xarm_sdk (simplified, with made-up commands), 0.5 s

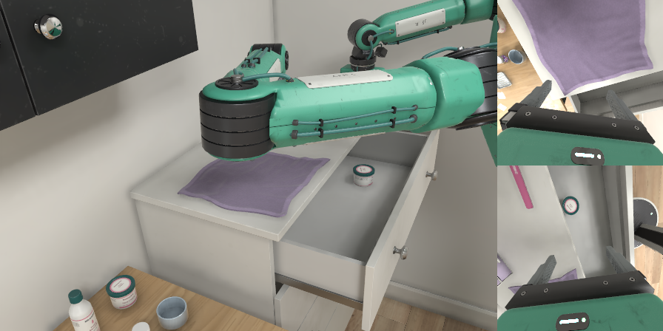R 536 196 1071, 1 -1 -100, -78 -63 0, 100. L 379 506 1083, 0 1 -100, 29 -96 -1, 110. Camera -498 757 1530, 86 -19 -47, -25 -96 -8
right.set_servo_cartesian([536.4, 195.9, 1071.5, -180.0, -0.5, -51.0])
right.set_gripper_position(773)
left.set_servo_cartesian([379.0, 506.2, 1082.9, -179.7, -0.2, 16.7])
left.set_gripper_position(850)

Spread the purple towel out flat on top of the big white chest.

finish()
